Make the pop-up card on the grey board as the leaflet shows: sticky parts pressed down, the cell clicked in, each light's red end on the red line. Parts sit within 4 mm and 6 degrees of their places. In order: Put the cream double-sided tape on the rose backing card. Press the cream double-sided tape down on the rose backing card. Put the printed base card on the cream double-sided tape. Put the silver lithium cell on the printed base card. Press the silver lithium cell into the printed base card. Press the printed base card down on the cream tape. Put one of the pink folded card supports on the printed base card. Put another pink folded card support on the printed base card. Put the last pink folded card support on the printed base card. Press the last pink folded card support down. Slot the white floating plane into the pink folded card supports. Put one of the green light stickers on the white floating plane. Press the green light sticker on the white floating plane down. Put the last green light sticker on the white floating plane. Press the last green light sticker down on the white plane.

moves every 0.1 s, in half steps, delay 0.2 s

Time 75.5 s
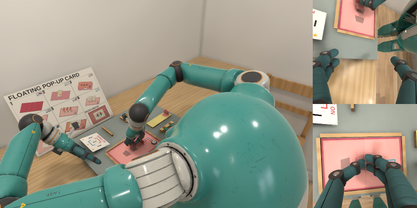C534 R469659412479592532570491571000t500493646i512507647m488507646e523596455 L433649380561578510564458436110t500565646i512437647m488437647e418609303

R508520496
R504514498t500505498i500496499m500496499
R500508500t500502499i500499499m500499499
Rt500499500i500501500m500501500
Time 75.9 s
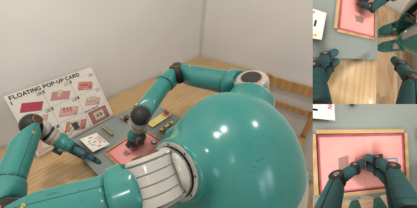C534 R470662411479592532570491571000t500493646i512507647m488507646e523598455 L433649380561578510564458436110t500565646i512437647m488437647e418609303

Rt500498500i500502500m500502500
Rt500496500i500503500m500503500
Rt500496500i500504500m500504500
Rt500496500i500503500m500503500
Rm500501500
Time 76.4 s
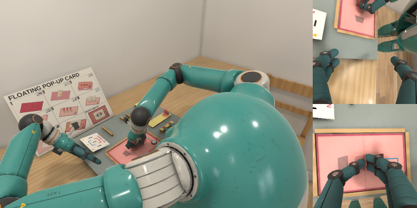C534 R470663411479592532570491571001t500491646i512509647m488509647e523598455 L433649380561578510564458436110t500565646i512437647m488437647e418609303

hold
hold
R500502500501502488500
R497504500502504477500
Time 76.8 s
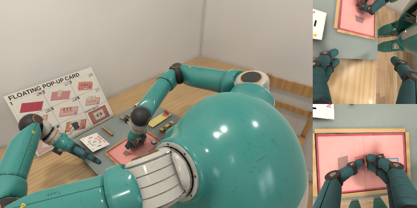C534 R470663411479592532570491571007t500488646i512512647m488512647e523598455 L433649380561578510564458436110t500565646i512437647m488437647e418609303

R496504502502504474500
R497504500501502478500
R499502502502502487500
hold
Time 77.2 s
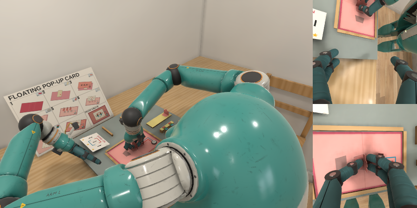C534 R470664411494594533570480569007t500488646i512512647m488512647e520598451 L433649380561578510564458436110t500565646i512437647m488437647e418609303

hold
R502494501
R502482501499500502500t500496500i500502499m500502500
R502466501498498513500
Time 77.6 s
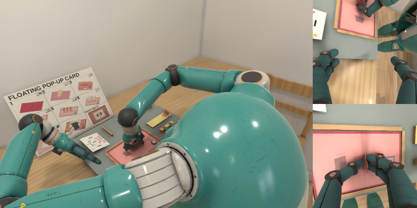C534 R470664411497594534569477569007t500488645i512512647m488512647e518598449 L433649380561578510564458436110t500565646i512437647m488437647e418609303

R503456502498496523500t500498500
R510452513499496524500i500501500
R520456527498498519500
R534474551499500512500
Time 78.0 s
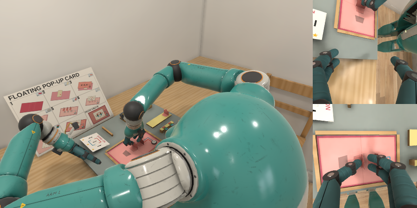C534 R471656412486594533570486570012t500485645i512514646m488513647e521594453 L433649380561578510564458436110t500565646i512437647m488437647e418609303

R547492573
R555502584
R556502585498500499500
R556500582
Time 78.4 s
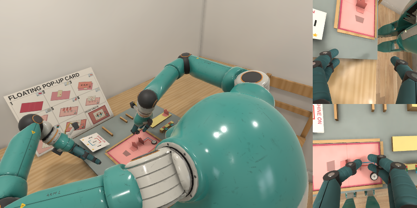C534 R479651424479592532571491570011t500485646i512514646m488514647e533590464 L433649380561578510564458436110t500565646i512437647m488437647e418609303

R556500582
R555502584500500497500
R555502584
R556500582e600478517
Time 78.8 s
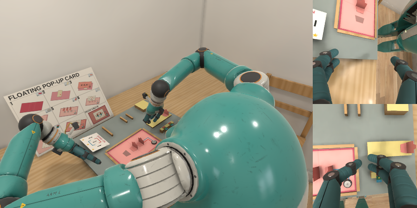C534 R491651443479592532570492570011t500485646i512514646m488514647e554588475 L433649380561578510564458436110t500565646i512437647m488437647e418609303

R556500582
R554500581
R551502576498502499500
R538508556
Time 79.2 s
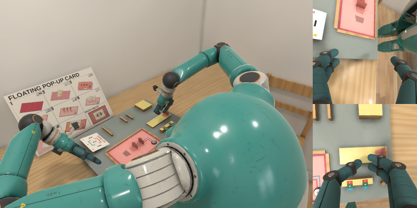C534 R502651461479592532570491571011t500485646i512514646m488514647e576584479 L433649380561578510564458436110t500565646i512437647m488437647e418609303

R522514534
R510510517
R504504505
hold
